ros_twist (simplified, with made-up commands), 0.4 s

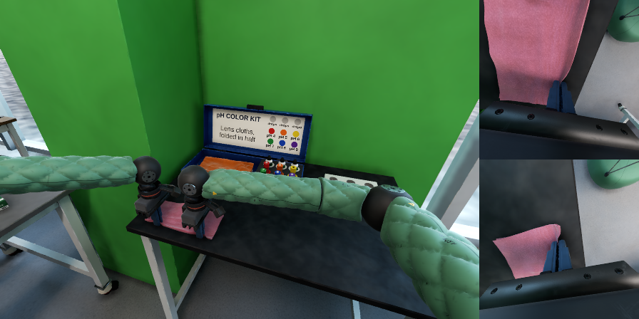R 653 176 814, 0 0 -100, -97 24 0, 2. L 694 334 814, 0 0 -100, -97 24 0, 2. Base. Camera 152 11 1385, 86 6 -50, 8 -100 0

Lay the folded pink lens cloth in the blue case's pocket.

right_twist: {linear: {x: 0.007, y: -0.005, z: 0.019}, angular: {x: 0.00, y: 0.00, z: 0.00}}
right_gripper: {position: 0.003}
left_twist: {linear: {x: 0.007, y: -0.002, z: 0.019}, angular: {x: 0.00, y: 0.00, z: 0.00}}
left_gripper: {position: 0.004}
cmd_vel: {linear: {x: 0.000, y: 0.000}, angular: {z: 0.000}}
